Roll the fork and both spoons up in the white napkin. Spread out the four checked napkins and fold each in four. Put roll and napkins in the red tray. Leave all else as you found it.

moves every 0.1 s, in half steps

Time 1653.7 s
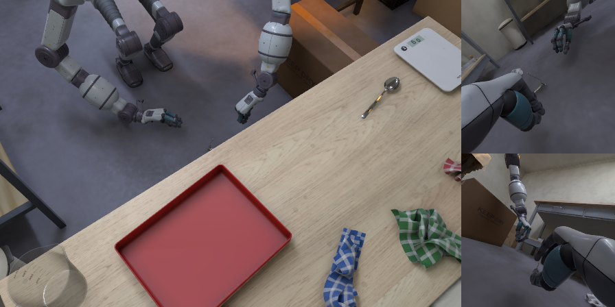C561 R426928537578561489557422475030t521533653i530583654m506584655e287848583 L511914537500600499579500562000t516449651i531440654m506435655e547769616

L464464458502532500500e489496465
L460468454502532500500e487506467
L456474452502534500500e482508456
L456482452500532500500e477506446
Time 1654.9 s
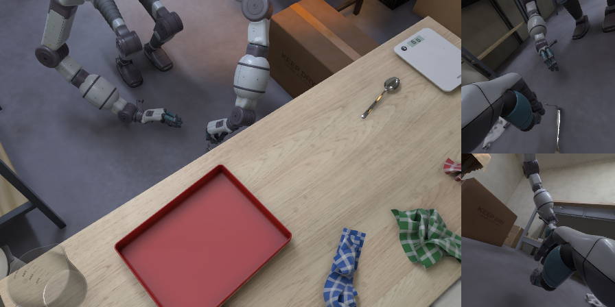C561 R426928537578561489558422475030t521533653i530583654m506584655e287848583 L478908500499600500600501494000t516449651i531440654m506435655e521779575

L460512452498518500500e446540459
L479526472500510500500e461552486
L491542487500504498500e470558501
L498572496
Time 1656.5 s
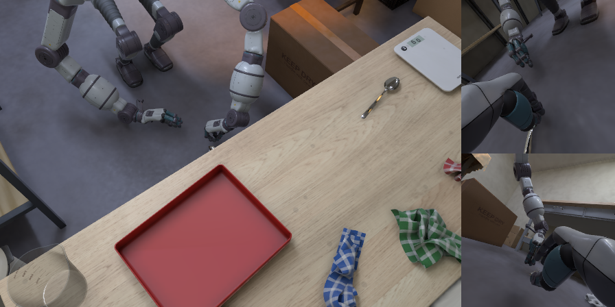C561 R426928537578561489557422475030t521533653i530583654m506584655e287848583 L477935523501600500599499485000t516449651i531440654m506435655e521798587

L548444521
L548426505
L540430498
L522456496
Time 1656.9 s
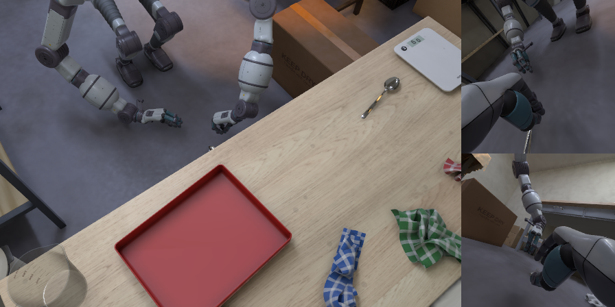C561 R426928537578561489557422475030t521533653i530583654m506584655e287848583 L486923525501600500599499485000t516449651i531440654m506435655e531788593

L508486499
hold
hold
hold
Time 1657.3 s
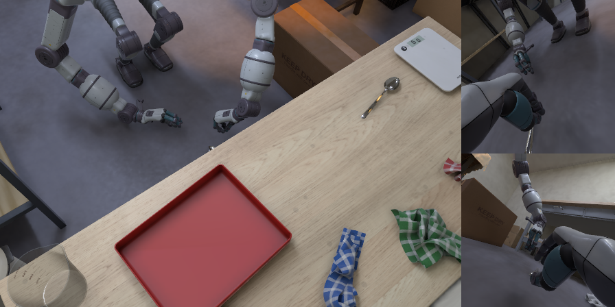C561 R426928537578561489557422475030t521533653i530583654m506584655e287848583 L488920525500600500599500485000t516449651i531440654m506435655e531787593

B501500500
L498500502 B502500500
L495500506 B503500500
L495500508 B504500500
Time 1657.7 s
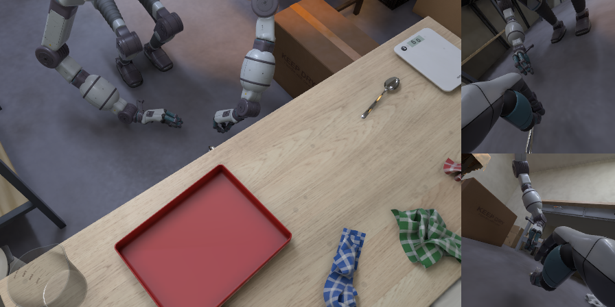C561 R426928537578561489557422475030t521533653i530583654m506584655e288848582 L488920525500600500599500485000t516449651i531440654m506435655e532787593

L495500508 B505500500
L493500509 B506500500
L491500511 B507500500
L491500515 B508500500
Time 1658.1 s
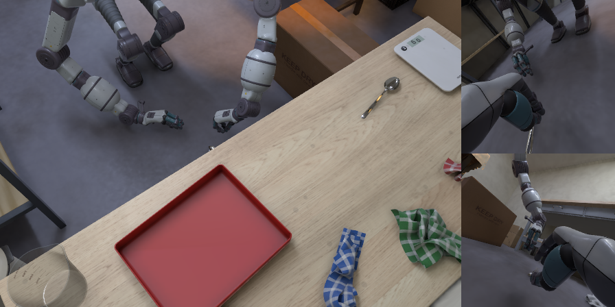C561 R428928534578561489557422475030t521533653i530583654m506584655e289848580 L488919525500600500599500485000t516449651i531440654m506435655e534786592

L490500517 B509500500
L488500517 B511500500
L486500517 B512500500
L486502519 B512500500
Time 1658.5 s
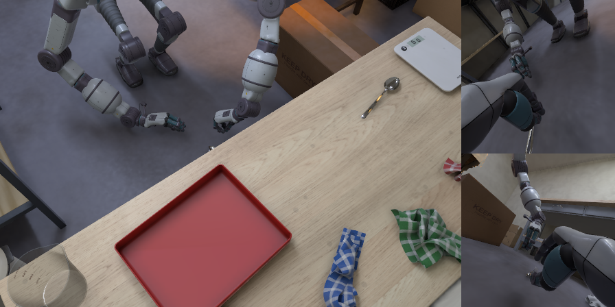C561 R430928531578561489557422475030t521533653i530583654m506584655e292848577 L488919525501600500599500485000t516449651i531440654m506435655e538785590

L484500523 B512500500
L484500523 B513500500
L482500522 B515500500
L482500524 B516500500
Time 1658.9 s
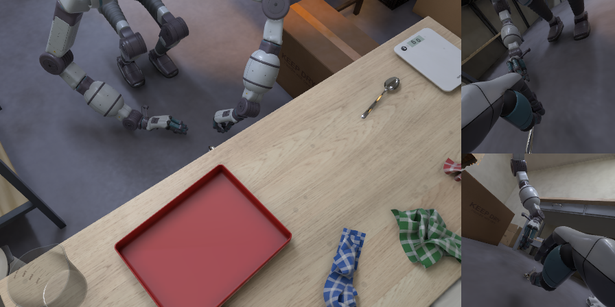C561 R434928526578561489557422475030t521533653i530583654m506584655e295848572 L488920525500600500599500485000t516449651i531440654m506435655e543784587

L481500526 B516500500
L481500526 B516500500
L479500526e506492505 B516500500
L479500526500502502500e506490505 B517500500
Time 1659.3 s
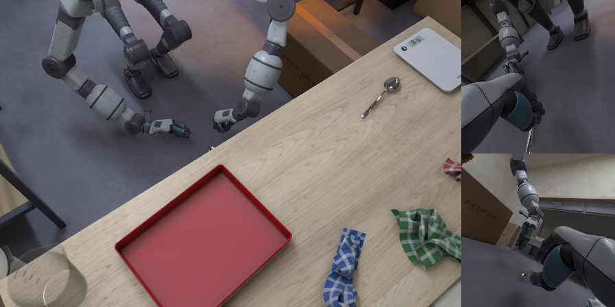C561 R438928520578561489557422475030t521533653i530583654m506584655e299848567 L488920525500600500599500485000t516449651i531440654m506435655e548783584

L481500528 B517500500
L479500528 B517500500
L479500528 B518500500
L479500528 B518500500
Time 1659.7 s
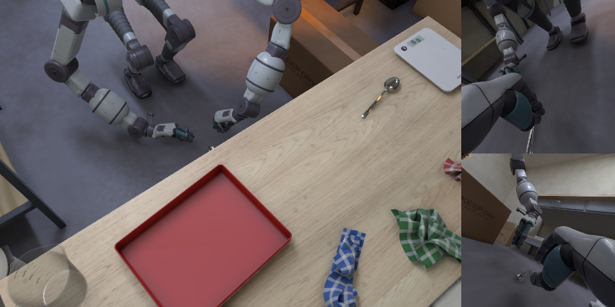C561 R442928515578561489557422475030t521533653i530583654m506584655e303848561 L488920525500600500599500484000t516449651i531440654m506435655e553782579

L479500530 B518500500
L479500530 B517500500
L479498528500500500500 B517500500
L479500528 B517500500
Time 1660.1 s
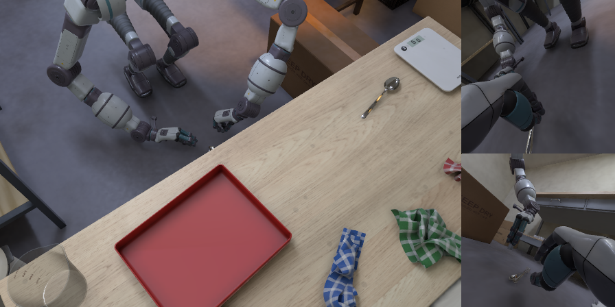C561 R447928508578561489557422475030t521533653i530583654m506584655e307848555 L488920526500600500599500484000t516449651i531440654m506435655e559781574

L479500526 B517500500
L479500526 B517500500
L479500526 B517500500
L482500524 B516500500
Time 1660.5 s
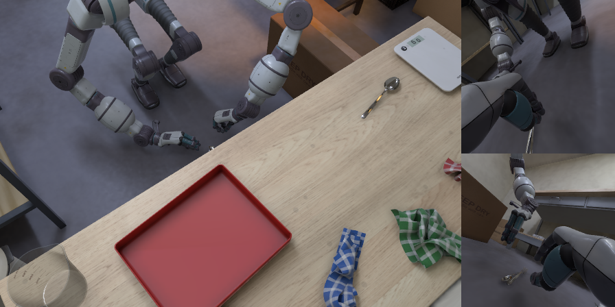C561 R451928503578561489557422475030t521533653i530583654m506584655e312848549 L488920525500600500599500484000t516449651i531440654m506435655e563780569

L482500524 B515500500
L484498523 B514500500
L484500523 B514500500
L484500521 B513500500
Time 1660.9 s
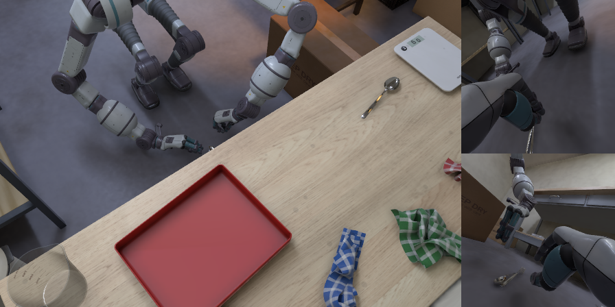C561 R454928498578561489557422475030t521533653i530583654m506584655e315848544 L488920525500600500599500484000t516449651i531440654m506435655e567779564

L484500521 B512500500
L486500519 B511500500
L488500517 B510500500
L489500515 B509500500
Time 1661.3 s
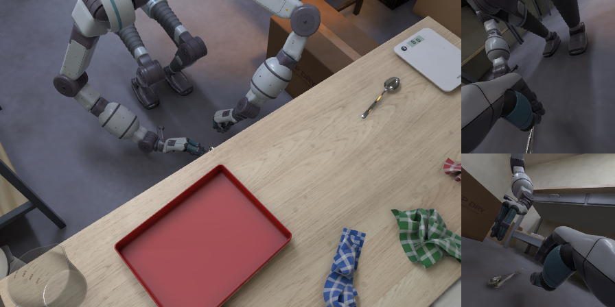C561 R457928494578561489558422475030t521533653i530583654m506584655e318848540 L488920525500600500599500484000t516449651i531440654m506435655e570778560

L491500513 B508500500
L491500511 B508500500
L493500509 B507500500
L493500507 B505500500
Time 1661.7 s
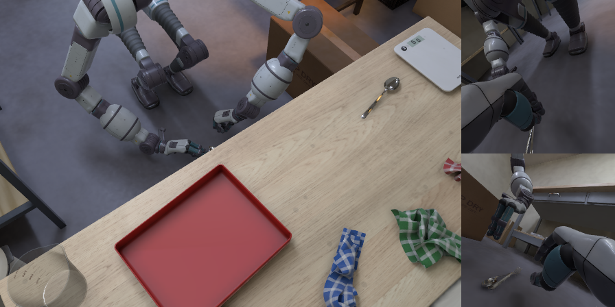C561 R459928492578561489558422475030t521533653i530583654m506584655e320848538 L488920525500600500599500484000t516449651i531440654m506435655e572778557

L495498506 B504500500
L498498504
L500500502 B502500500
hold
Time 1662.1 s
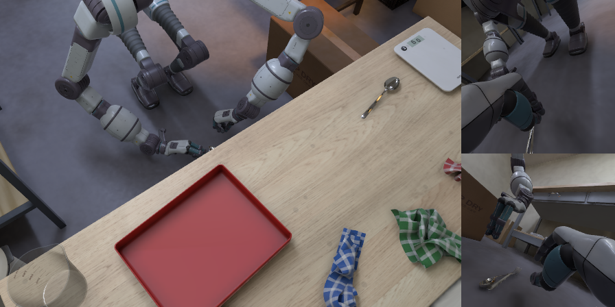C561 R459928491578561489557422475030t521533653i530583654m506584655e321848537 L488919525500600500599500484000t516449651i531440654m506435655e572778555

hold
hold
R504498498500494504500 L502500502500498500500
R507498495501488510500t500496500i500504500m500503500 L504498504500494500500t501501500i501493502m500499500e508504521
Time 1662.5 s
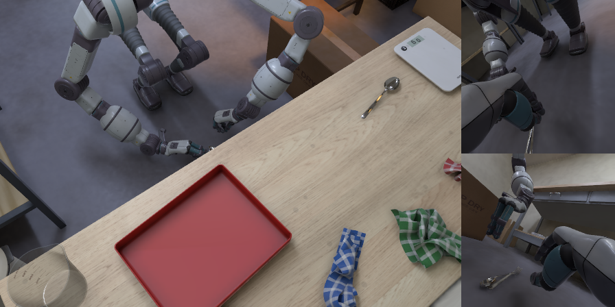C561 R460928491577563491560423477030t521533653i530583654m506584655e320848535 L488920525500600500599500485000t516449651i531440654m506435655e573778556

R511498491501484512500t500493500i500507500m500507500 L505498507500490500500t501508500i501490501m500492500e511508531
R513498491501480514500t500492500i500508500m500508500 L507498507500488500500t501515500i501482501m500492498e513508535
R517498492500476518500 L509498507500488500500t501514501i499485500m500486500e513506535
R519496490498474520500 L511498509500486500500t502509501i499488500e513506537
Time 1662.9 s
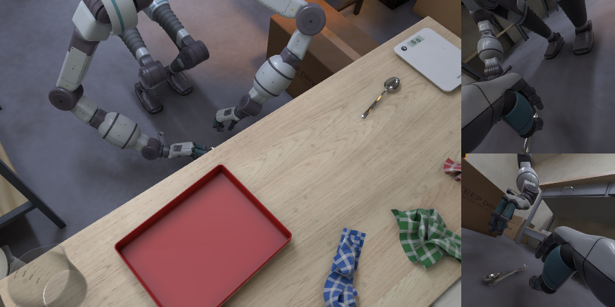C561 R463928489570571501571431486047t521525653i530591655m506592655e319844519 L490919527500600500600500494020t517463651i531423655m506423654e575779562

R523496490498472522500 L511498511500482500500e514502540
R523496490498470522500 L511498511500482500500t502501501e514502542
R523496488498470522500e535454365 L513498511498482500500e514504545
R525496490498470524500e546454372 L515498511498480500500t502500501e513506551
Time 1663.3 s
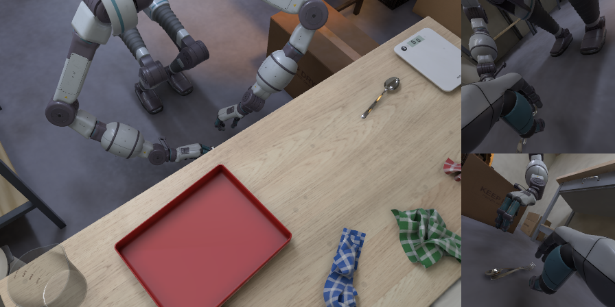C561 R467928488557581512582443503047t521524653i530592655m506592655e323837493 L492919529500600500600500507026t519465653i530419655m506419655e578780571

R527496490496470524500e556454379 L513498513500480500500e513508555
R527498490496470522500e563454383 L513498511500480500500e509510555
R527498492496470520500e571452390 L513500511500482500500e509508553
R529498493494472520500e578450397 L513500511500482500500e507508553
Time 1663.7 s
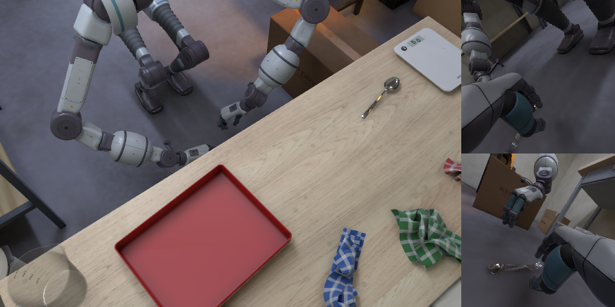C561 R472928486541589519587456523047t521524653i530592655m506592655e335828470 L495918531500600501598500521026t520466653i530419655m506419655e580782582

R529498495494472520500e583450405 L515498511498480500500t501500500e507508555
R531498495492472519500e588452414 L515498511498478500500e505508559
R534498497490472519500e596452423 L515500511500478500500e504512563
R538500498488472517500e605452430 L517502512500476500500e500516568
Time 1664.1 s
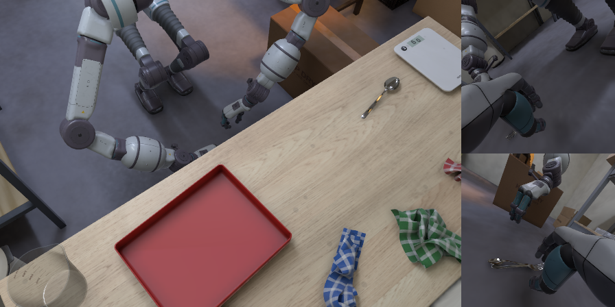C561 R478928485525595519585469542047t521524653i530592655m506592655e352818453 L498918534500600501593500536026t521466653i530419655m506419655e581784594

R542504500488470517500e616452437 L519502516500474500500e497516574
R548510503486468517500 L519502516498472500500e494518582
R556514507484468517500 L521502516498470500500e492518586
R560516508483466514500 L523504516498468500500
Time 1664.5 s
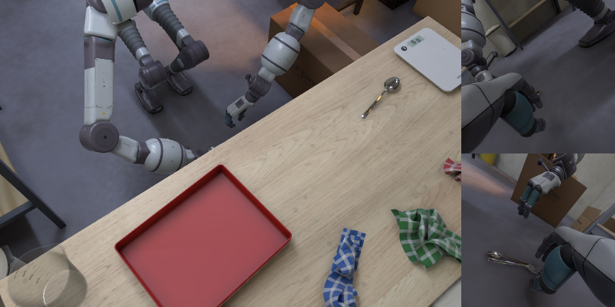C561 R486931485513598514578481560047t521524653i530592655m506592655e377810442 L502918536500600500585500552026t521466653i530419655m506419655e581787610

R560518508483468514500 L523504516498468500500
R555518509483470512500 L521504516500470500500
R549516511485474511500 L517502514500474500500
R539512508487480509500 L513502509498480500500e478522562
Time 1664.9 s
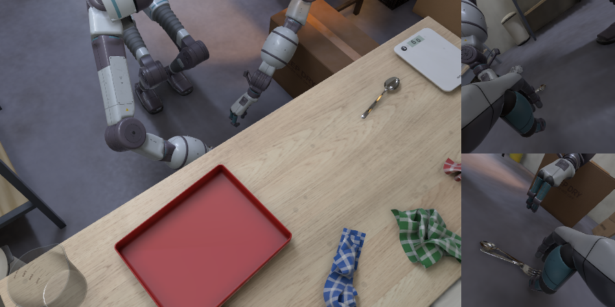C561 R498935487502600503563497578047t521524653i530592655m506592655e402806441 L506919540499600501571500571026t521466653i530419655m506419655e577791625

R529508507491486505500 L511502507498486498500
hold
R504502500
L500500502
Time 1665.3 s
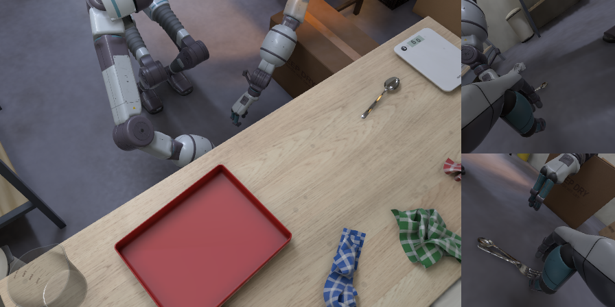C561 R501936487500600500559500581047t521524653i530592655m506592655e409805442 L507919540500600500567500574026t521466653i530419655m506419655e575793631

L500500502
R500500502
hold
R500500502
R500500502
